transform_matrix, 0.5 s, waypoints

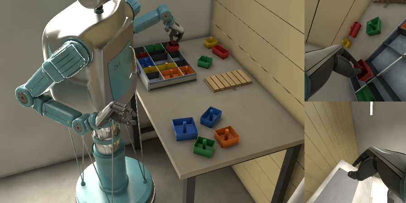R 307 -268 291, 99 1 -11, 11 0 99, 11, tips 15 28 125, 15 65 126, 6 43 74. L 143 609 107, -26 6 -96, -72 -68 15, 2, tips 16 -35 124, 16 -58 126, 6 -45 63. Base. Camera 756 -1087 1107, -32 71 -62, 92 39 -3
right matrix: -0.006 0.108 0.994 0.307 1.000 -0.003 0.007 -0.268 0.004 0.994 -0.108 0.291; gripper: 0.011; thumb: 0.015 0.028 0.125; index: 0.015 0.065 0.126; middle: 0.006 0.043 0.074
left matrix: 0.643 -0.722 -0.256 0.143 -0.734 -0.676 0.062 0.609 -0.218 0.148 -0.965 0.107; gripper: 0.002; thumb: 0.016 -0.035 0.124; index: 0.016 -0.058 0.126; middle: 0.006 -0.045 0.063
base: 0.000 0.000 0.000

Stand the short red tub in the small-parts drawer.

right matrix: -0.007 0.108 0.994 0.307 1.000 -0.003 0.007 -0.268 0.004 0.994 -0.108 0.291; index: 0.015 0.065 0.125; middle: 0.006 0.043 0.073
left matrix: 0.673 -0.740 -0.024 0.127 -0.740 -0.673 0.013 0.611 -0.026 0.009 -1.000 0.078; gripper: 0.000; thumb: 0.017 -0.045 0.121; index: 0.018 -0.048 0.122
